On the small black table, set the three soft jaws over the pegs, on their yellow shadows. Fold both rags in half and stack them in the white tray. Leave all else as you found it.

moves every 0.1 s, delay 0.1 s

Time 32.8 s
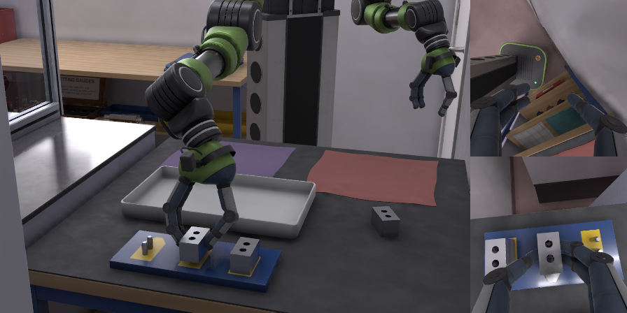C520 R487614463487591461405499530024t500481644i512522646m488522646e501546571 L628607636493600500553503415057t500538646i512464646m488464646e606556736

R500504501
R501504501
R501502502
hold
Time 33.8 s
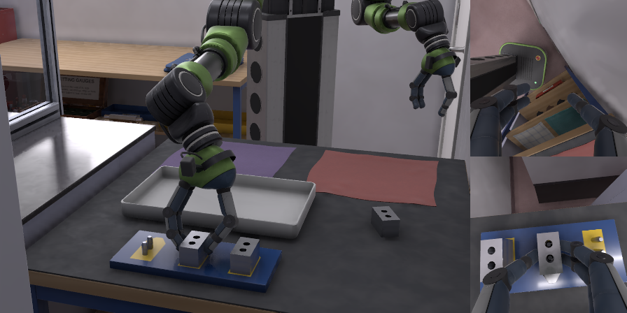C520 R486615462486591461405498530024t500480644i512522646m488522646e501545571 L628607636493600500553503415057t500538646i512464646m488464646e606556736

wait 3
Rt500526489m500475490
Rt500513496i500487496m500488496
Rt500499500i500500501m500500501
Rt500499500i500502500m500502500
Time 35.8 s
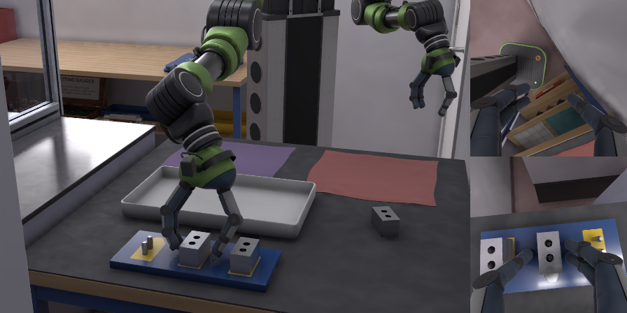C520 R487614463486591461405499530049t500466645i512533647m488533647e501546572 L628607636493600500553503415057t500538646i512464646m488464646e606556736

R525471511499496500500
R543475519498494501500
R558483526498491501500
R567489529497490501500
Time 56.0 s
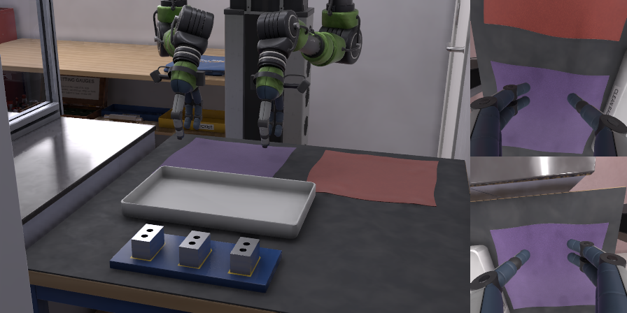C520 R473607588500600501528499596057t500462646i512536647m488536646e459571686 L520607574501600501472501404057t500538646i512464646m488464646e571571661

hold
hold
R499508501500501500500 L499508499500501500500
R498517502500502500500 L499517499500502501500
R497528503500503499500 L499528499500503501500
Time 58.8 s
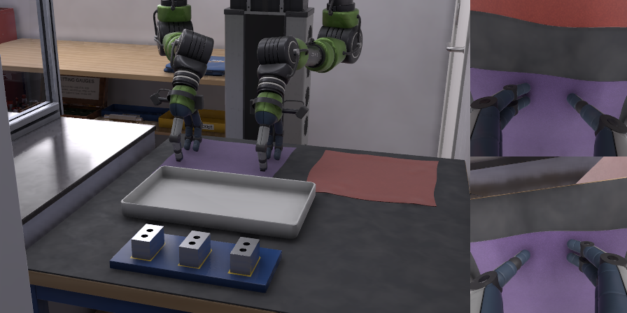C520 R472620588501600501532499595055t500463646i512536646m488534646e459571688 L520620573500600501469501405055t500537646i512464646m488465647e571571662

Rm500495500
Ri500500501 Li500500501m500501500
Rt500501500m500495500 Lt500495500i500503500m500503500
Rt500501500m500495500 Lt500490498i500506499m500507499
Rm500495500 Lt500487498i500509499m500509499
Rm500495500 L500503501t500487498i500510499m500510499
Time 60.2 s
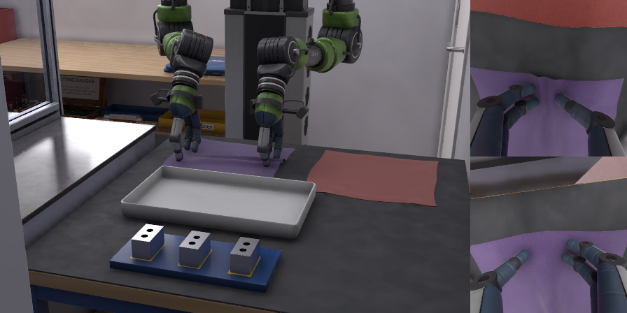C520 R473620588501600501532499595048t500464645i512535646m488523646e459571688 L520621574501600502469502405023t500517642i512473646m488481645e571571662

Rt500511498i500488498m500493498 Li500511499
R499504499t500508499i500487499m500494500 Lt500497500i500509499
R499504499i500486499m500495500 Lt500497500i500507500m500503500
Rt500504500m500496500 Lt500497500i500507500m500503500
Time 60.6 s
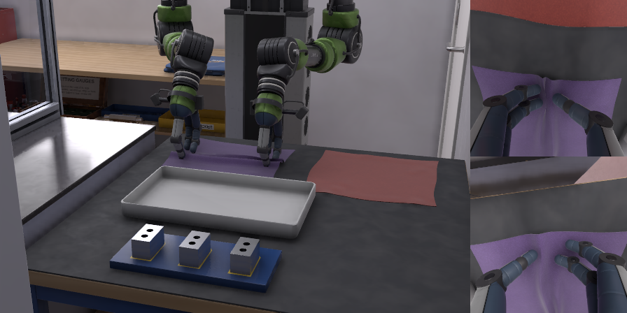C520 R473621589501600502532498595030t500477643i512534646m488514644e459571688 L520621573500600502469502405013t500514642i512482645m488485644e571571661

Rt500504499i500484498m500496499 Lt500497500m500503500
Rm500496499 Lt500496500i500507499m500503500
Rt500503499i500484498 Lt500496499m500504499
Rt500502500i500484498m500497500 Lt500496499i500506498
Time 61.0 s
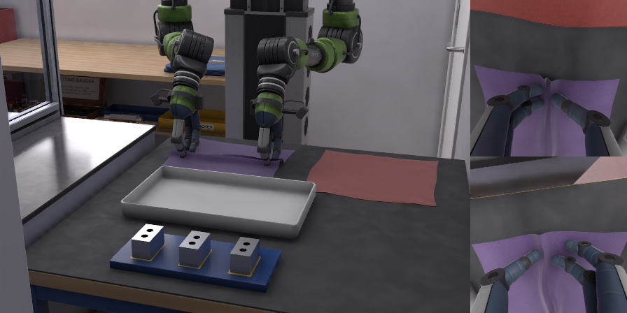C520 R473621589501600502532497595023t500481642i512532646m488510644e459571688 L520621573500600501469501405008t500511642i512485645m488488644e571571662

Rt500502500 Lt500496499i500506499m500504499
Ri500484498
R499503498t500502500i500484498m500498500 L500503500
R499502498t500502500 Li500505499
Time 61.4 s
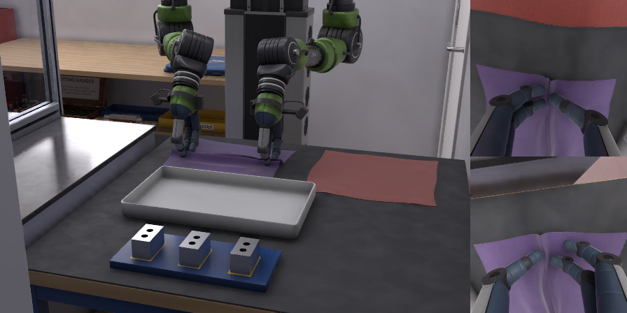C520 R473621589501600502532497595019t500483642i512530646m488508644e459571688 L520621573500600501469501405003t500509642i512487645m488490644e571571662

Rt500502500i500485498m500498500 Lt500497500i500506499m500503500
Rt500503499i500488498m500497499 Lt500497499
Rm500497500
R500503500t500503500i500491499 L500503500t500496499i500507498m500504499
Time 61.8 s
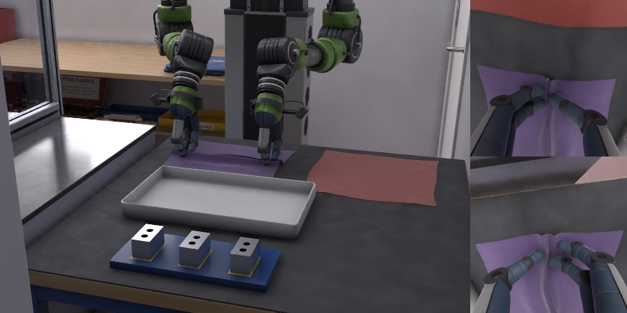C520 R473621588501600502532498595010t500485642i512519645m488505643e459571688 L520621573500600501469501405003t500509642i512487645m488491645e571571662

Rm500498500
R499503500t500503500i500493499m500498500
Ri500493499m500498500
Rt500503499i500492499m500497500
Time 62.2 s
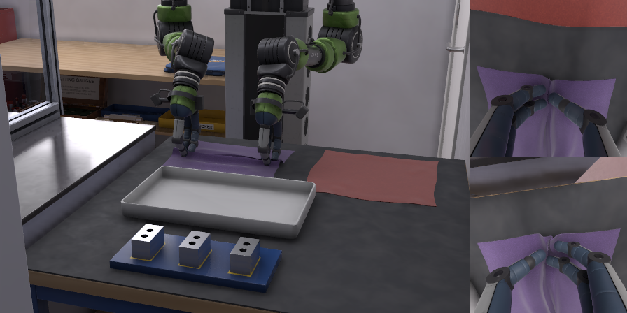C520 R473621588501600502532498595005t500488642i512517645m488502643e459571688 L520621573500600501469501405002t500508642i512488645m488491645e571571662

hold
hold
Rt500503499i500492498m500497499
hold
hold
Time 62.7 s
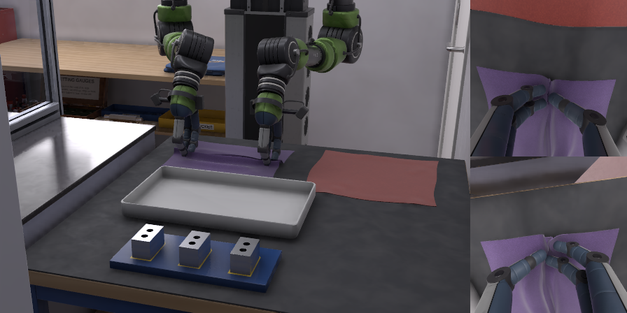C520 R473621589501600502532498595003t500488642i512515645m488501644e459571688 L520621573500600501469501405002t500508643i512488645m488491645e571571662

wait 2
R499497499 L501497500
R499490499 L501490500
R499479499 L500479500t500496499m500504499
R499468500t500504499 L500469500t500496499i500505499m500504499
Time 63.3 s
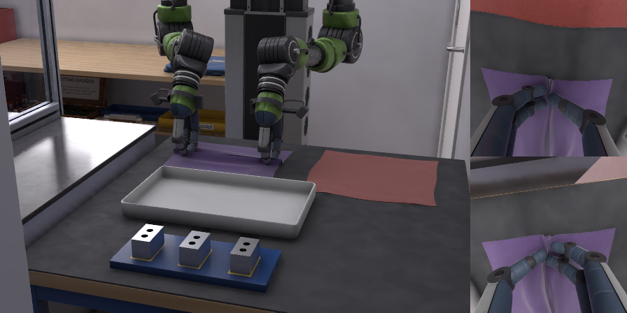C520 R473619588501600501532498595000t500488642i512510644m488501644e459571688 L520619573500600502469501405000t500507642i512490644m488492644e571571662

R500458501i500498500m500496499 L500458500
R500452500 L501451499i500505499
R500449496499500501500t500504499i500498500 L500448495499499500500t500495498m500505498
R499448490499500501500m500495499 L499448490498498500500i500505498
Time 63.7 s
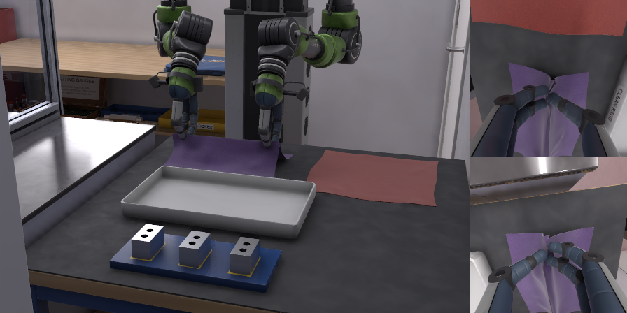C520 R472606588501600501531499595000t500489642i512508644m488502644e460571685 L520606573500600501469501405000t500507643i512491645m488492645e570571659

R498448482497500501500t500505499i500498500 L499449482497497500500
R498450473496499502500m500494498 L498450473496496501500
R497455463494499502500i500498500 L498454463495495502500
R497461454493499503500t500506498m500493498 L497461455494495502500
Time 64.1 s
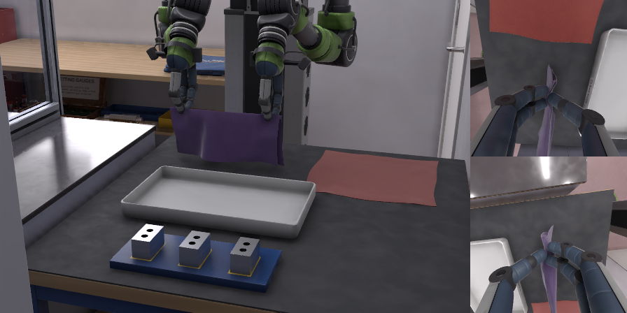C520 R472589581499600497531503595000t500489643i512507644m488501645e462571674 L519589566499600497472497404000t500507643i512491645m488492645e564571649

R496471446492500503500i500498499m500493497 L497471447492495503500
R495480440491500503500i500498499 L496481440491494503500
R495489435490499503500t500507497i500497499m500493497 L496489436490495504500
R494495433490499503500 L496494434490495504500
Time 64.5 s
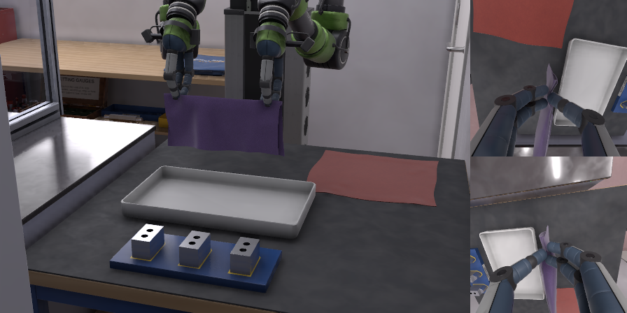C520 R471580563496599489530512595000t500489644i512506644m488501645e464568659 L518580548496599489478489403000t500507643i512491645m488492645e557570636

R494499432489499503500 L495498434489496504500
R494500433489500503500 L495500434489496504500
R495503437489500503500 L496503437490496503500
R495504440490500503500 L496504440490496503500
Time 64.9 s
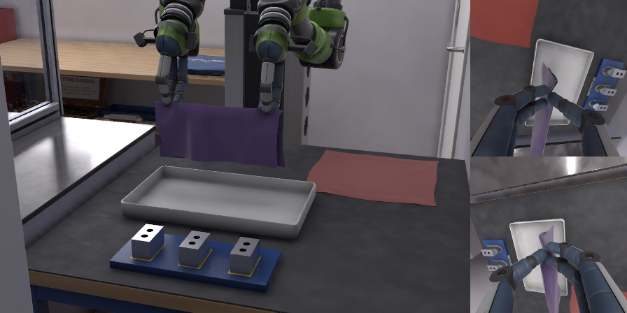C520 R469579540493597478529523593000t500489644i512505644m488501646e466563646 L516579526493597478483477404000t500507643i512491645m488492645e554566625

R495508443490499503500 L496507443491497503500
R495509444490499503500 L496509445490498504500
R496510449491499503500 L497510450491498503500
R496509456492500502500 L497509457492498503500
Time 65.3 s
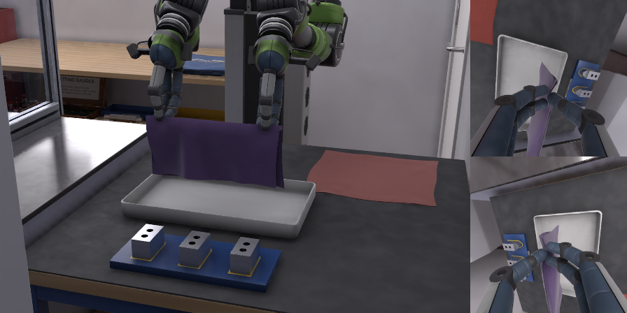C520 R467582520490594468527533590000t500489644i512505644m488501646e466558636 L515582506490595469487468406000t500507643i512491645m488492645e552563616

R497508468494500502500 L498507468494498502500
R498505478 L498505478
R498503489 L499502489497499501500
R499501496498500500500
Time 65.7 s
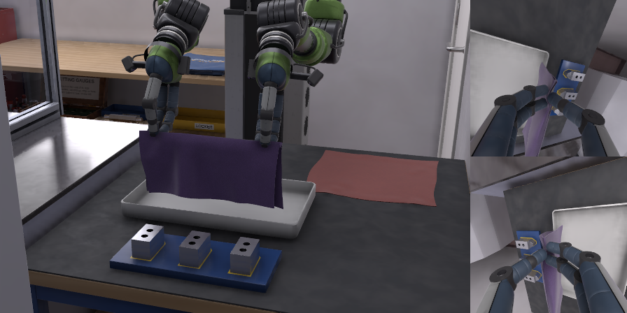C520 R466584509488592463526539588000t500489644i512505644m488501646e467554630 L514584495489592463490462408000t500507643i512491645m488492645e550560611

hold
R499500502
hold
hold
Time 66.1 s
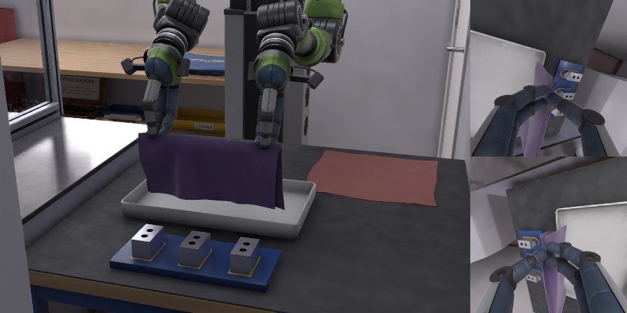C520 R466584508488592462526540588000t500489644i512505644m488501646e467554630 L514584494489592462491461408000t500507643i512491645m488492645e551560611

hold
hold
hold
hold
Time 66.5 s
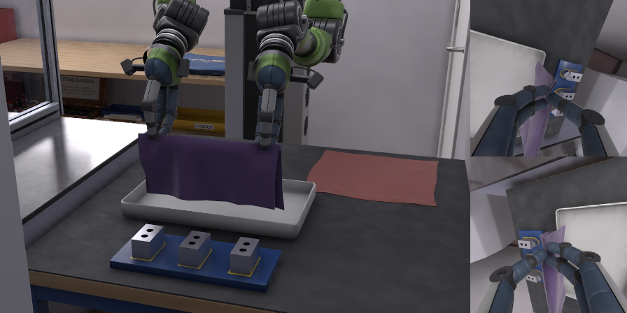C520 R466584508488592462526540588000t500489644i512505644m488501646e467554630 L514584494489592462490461408000t500507643i512491645m488492645e551560611

hold
hold
hold
hold
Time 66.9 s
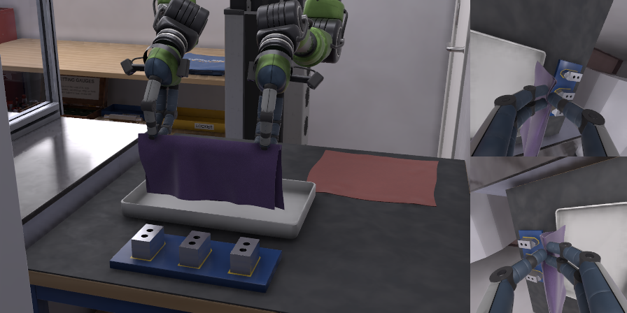C520 R466584508488592462526540588000t500489644i512505644m488501646e467554630 L514584494489592462490461408000t500507643i512491645m488492645e551560611

hold
hold
hold
hold
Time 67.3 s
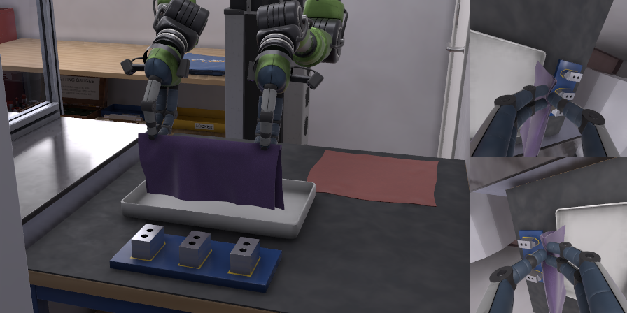C520 R466584508488592462526540588000t500489644i512505644m488501646e467554630 L514584494489592462490461408000t500507643i512491645m488492645e551560611

hold
hold
hold
hold
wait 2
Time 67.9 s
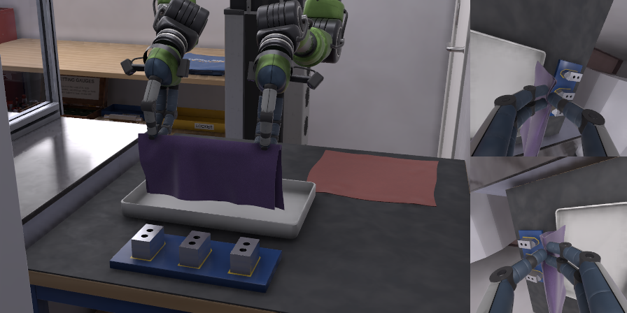C520 R466584508488592462526540588000t500489644i512505644m488501646e467554630 L514584494489592462490461408000t500507643i512491645m488492645e551560611

hold
hold
hold
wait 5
R499503502 L500503502
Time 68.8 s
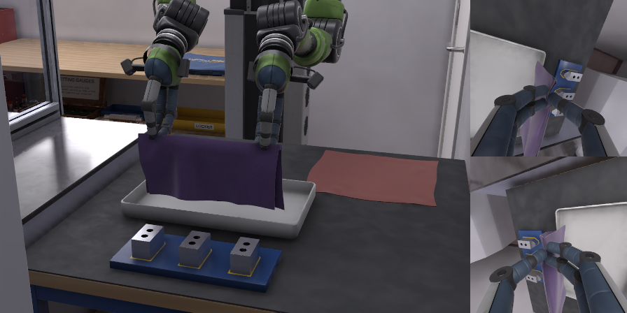C520 R466584508488592462526540588000t500489644i512505644m488501646e467554630 L514584494489592462490461408000t500507643i512491645m488492645e551560611

R500508503 L500508502500501500500
R500518504 L500519504
R500526507501499500500 L500527506
R501531510 L502532510
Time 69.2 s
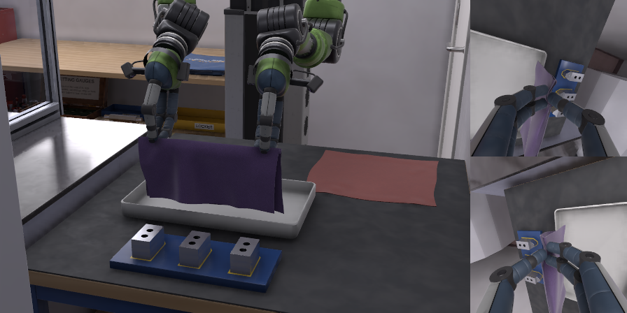C520 R466588509488592462526540588000t500489644i512505644m488501646e467555631 L514588494488592462490461408000t500507643i512491645m488492645e551561612

R503533515502499499500 L503532515501500499500
R505531519502500499500 L505530519502500499500
R506529523503500499500 L506529523503500499500
R507529526504500499500m500493497 L507528525504500499500
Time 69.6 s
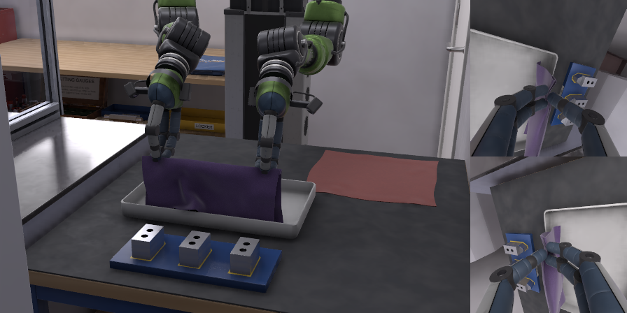C520 R467599513489593464526538589000t500489644i512505644m488501645e467558636 L515599499489593464489463408000t500507643i512491645m488492645e553564617

R507529527504500499500 L508529527504500499500
R507529527504500499500 L507528527504500499500
R507527526504500499500 L507527526504500499500
R506524524504500498500 L507524524504500498500
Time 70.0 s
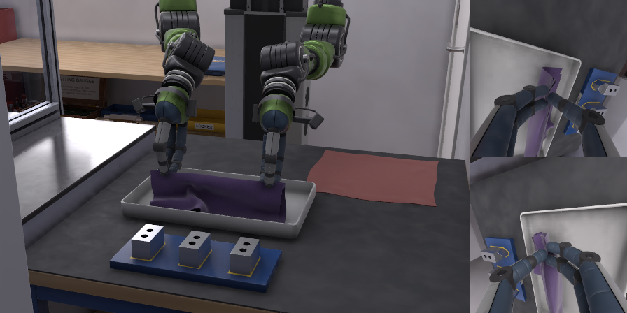C520 R470608522490594468526533591000t500489644i512505644m488501645e467561642 L517608507490594468489467406000t500507643i512491645m488492645e555566624

R506521523504500498500 L507521522504500498500
R505518521504500499500 L506518521504500499500
R505515520504500499500 L505515519504500499500
R504511516 L504511516
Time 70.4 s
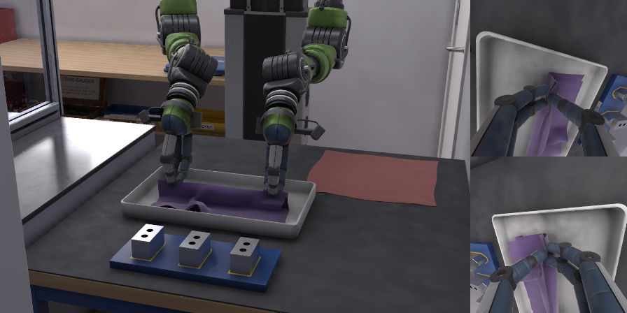C520 R472616529492596472527529592000t500489644i512505644m488501645e466563646 L520616515491596472488471405000t500507643i512491645m488492645e557568629

R503507512502500499500 L503507511502500499500
L502504507
hold
hold
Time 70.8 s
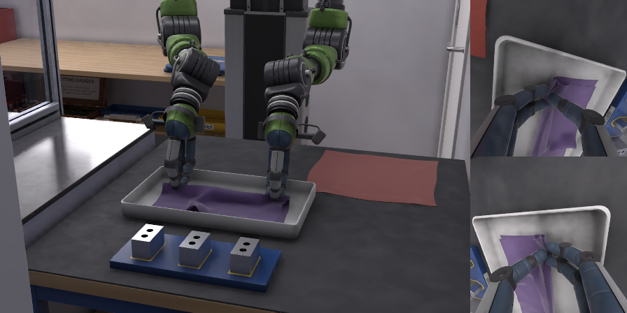C520 R473618532493596474527527593000t500489644i512505644m488501645e466564648 L521618518492596474488474404000t500507643i512491645m488492645e557568630

R500500501
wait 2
Rt500506498i500499500m500495498 Lt500496499i500504499m500504499
Rt500501500i500504501m500504500 Lt500503500i500498500m500498500
Rt500494501i500510502m500514501 Lt500509502i500493501m500492501
Rt500492502i500512502m500516501 Lt500512502i500491501m500490501
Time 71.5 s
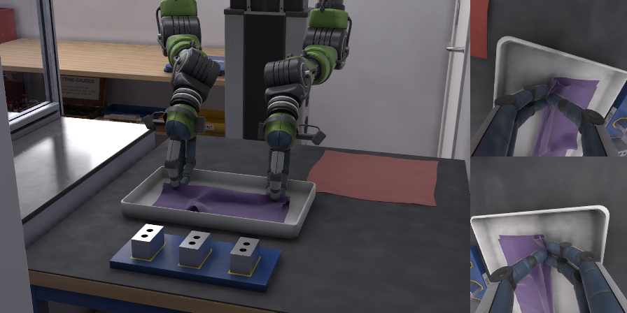C520 R473618532493596475527526593000t500489644i512508645m488503646e466564648 L521618518492596475488474404000t500508643i512491645m488491645e557568630

Rt500492502m500515501
Rm500508501 Lm500495501
R500499501i500502500m500503500
hold
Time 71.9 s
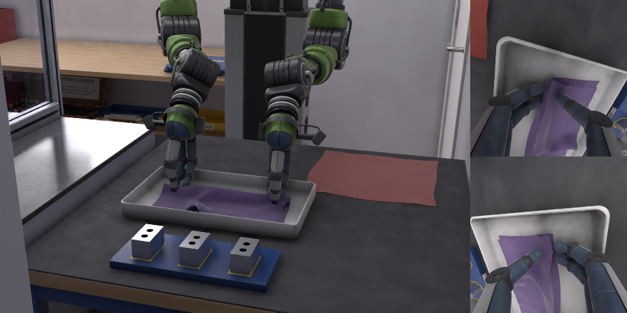C520 R473618532493596475527526593020t500481646i512518646m488518647e466564648 L521618518492596475488474404020t500519645i512482646m488482646e557568630

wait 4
R500498501501500500500 L500498501501500500500
R500497502503500499500 L500496502503500499500
R501493503506501498500 L501493503506500498500
R501489505509501497500 L501488505510500497500
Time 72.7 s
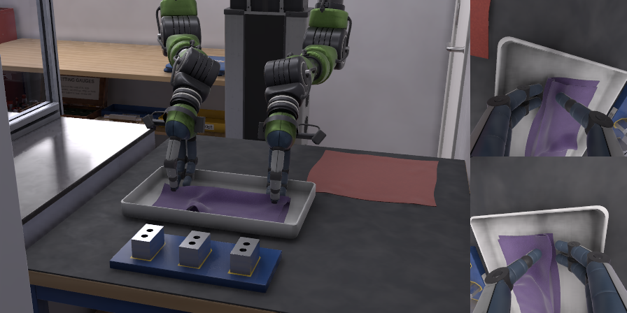C520 R473618532493597476527525593020t500481646i512518646m488518647e466564648 L521618518493597476488476404020t500519645i512482646m488482646e557568630

R502484506511501497500 L502483507512498499500t500509500i500490500m500491500
R502481508511500497500 L503478508513494504500t500518500i500482500m500482500
R502481507509500498500 L504479509512485513500t500518500i500482500m500482500
R501486506506500499500 L504482508511474525500t500512500
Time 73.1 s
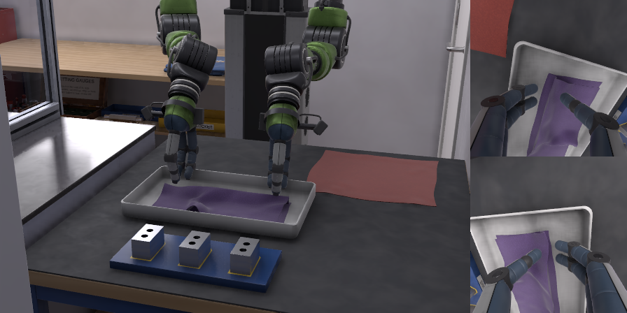C520 R474612535497599489528512595020t500481646i512518646m488518647e467562644 L522612521491599490494490401047t500533645i512469646m488469647e556567625

R501492504503500499500 L506486505511463534500
L507488502510456540500m500498500
L509488498509454542500
L511487496509454542500
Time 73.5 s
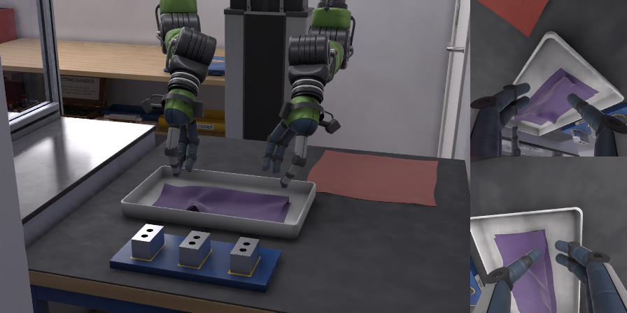C520 R474611536497600491529509595020t500481646i512518646m488518647e467561643 L523608522455589489539508408058t500538645i512463646m488463647e560568628

L514484493508454541500
L518483491508452542500
L522482489508451542500
L527482488508450543500
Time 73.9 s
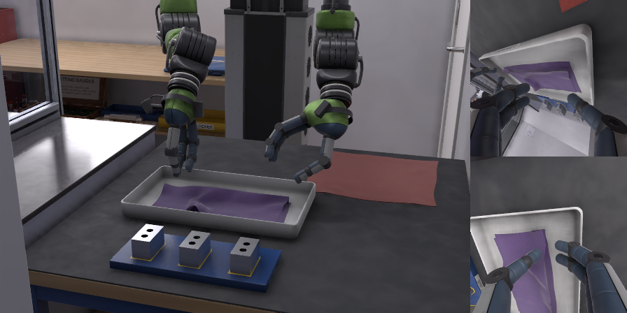C520 R474611535497600491529509595020t500481646i512518646m488518647e467561643 L528602518431563464569542441058t500538645i512463646m488463647e564570634

L532481488508450543500
L537482488508449543500
L542484490508449542500
L546486491508449542500
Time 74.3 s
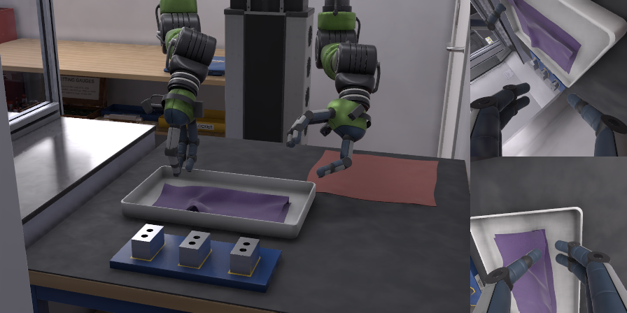C520 R474611535497600491529509595020t500481646i512518646m488518647e467561643 L539596513438534429560579486058t500538645i512463646m488463647e565571641

L550489495508449542500
L553491498508448542500
R501498502t500492500i500508500m500509500 L554494502508449541500
R505498503t500484500i500517500m500517500 L554497505508450540500
